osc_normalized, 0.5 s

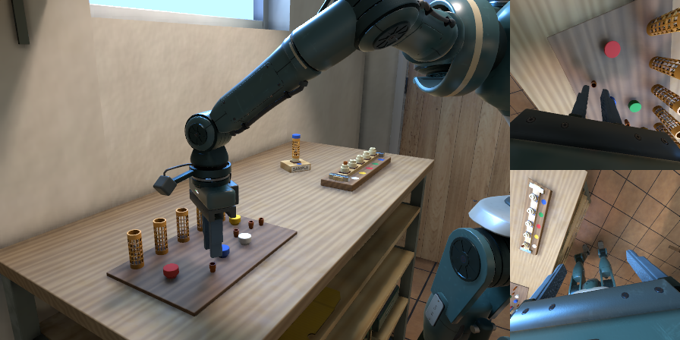R 399 -121 377, 0 0 -100, 0 -100 0, 110. L -50 662 57, 1 0 -100, 94 33 1, 23. Base. Camera -690 648 392, 95 -9 -29, -10 -100 0

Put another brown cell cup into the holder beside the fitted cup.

[0.000, 0.000, 0.000, 0.000, 0.000, 0.000, -1.00, -0.019, 0.009, -0.048, 0.000, -0.005, 0.002, 0.59, 0.000, 0.000, 0.000]
